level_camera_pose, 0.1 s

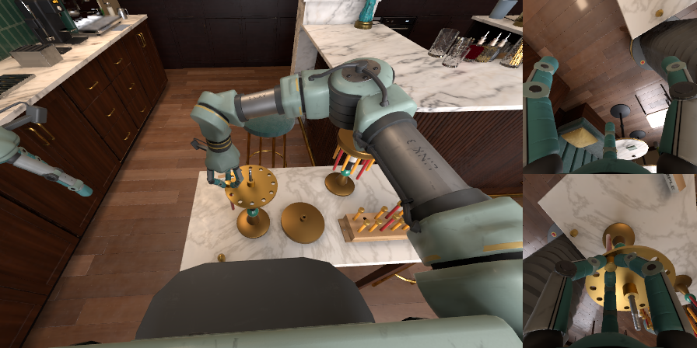R -102 473 367, 0 100 0, 85 0 53, 15, tips 0 -14 146, 14 8 147, -15 9 146. L -414 299 207, 0 100 0, 100 0 6, 142, tips 0 82 147, 71 -41 147, -71 -41 147. Base. Camera 759, 0 76 64, 100 0 0
R474618342500600500585500553015t500500500i500500500m500500500 L396575302500600500600500506142t500500500i500500500m500500500 B500500500

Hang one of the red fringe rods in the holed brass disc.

R474619342500600500585500553020t500497500i502502500m499501500
